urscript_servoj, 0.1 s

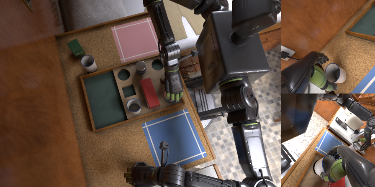R joints 114 12 -104 123 102 -35 8, 242 107 107, -1 -2 -100, -17 98 -2, 58, tips 16 12 124, 21 84 125, 4 87 125, -13 82 121, -28 83 109. L joints 125 94 -119 113 77 -61 21, 430 447 98, 1 0 -100, -100 1 -1, 81, tips 15 1 125, 21 -94 125, 4 -95 125, -12 -95 122, -27 -93 108. Torso joints 372. Base. Camera 428 395 969, -3 -32 -95, -100 9 0
servoj([1.9944, 0.2078, -1.8067, 2.1405, 1.7795, -0.6139, 0.1443]) # right
rq_move(100) # right
set_thumb([0.016, 0.012, 0.124]) # right
set_index([0.021, 0.084, 0.125]) # right
set_middle([0.004, 0.087, 0.125]) # right
set_ring([-0.013, 0.082, 0.121]) # right
set_little([-0.028, 0.083, 0.109]) # right
servoj([2.1870, 1.6430, -2.0756, 1.9665, 1.3437, -1.0675, 0.3688]) # left
rq_move(41) # left
set_thumb([0.015, 0.001, 0.125]) # left
set_index([0.021, -0.094, 0.125]) # left
set_middle([0.004, -0.095, 0.125]) # left
set_ring([-0.012, -0.095, 0.122]) # left
set_little([-0.027, -0.093, 0.108]) # left
set_torso([0.372])
set_base([0.000, 0.000, 0.0000])

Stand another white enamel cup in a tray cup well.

servoj([1.9908, 0.1967, -1.8155, 2.1390, 1.7604, -0.6041, 0.1602]) # right
rq_move(139) # right
set_thumb([0.016, 0.031, 0.122]) # right
set_index([0.020, 0.072, 0.124]) # right
set_middle([0.004, 0.081, 0.124]) # right
set_ring([-0.012, 0.079, 0.121]) # right
servoj([2.1766, 1.6482, -2.0819, 1.9721, 1.3359, -1.0526, 0.3703]) # left
rq_move(40) # left
set_ring([-0.012, -0.096, 0.122]) # left
set_little([-0.028, -0.096, 0.106]) # left
